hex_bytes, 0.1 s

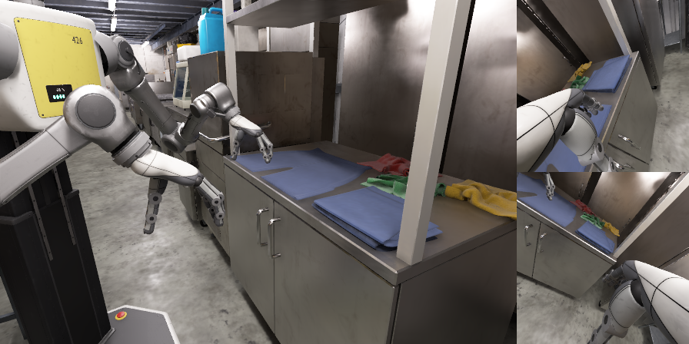R -146 257 484, 0 100 0, 96 0 29, 104, tips 9 -10 133, 25 112 135, 6 113 135, -11 113 131. L -34 277 959, 0 100 0, -97 0 23, 104, tips 9 10 133, 25 -112 135, 6 -113 135, -11 -113 131. Base. Camera 1280, -1 32 95, 100 2 0

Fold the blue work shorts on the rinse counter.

8008008008008008000008008008008008008008008008008008008008008008008008008000008008008008008008008008008008008008008CC81E8CB
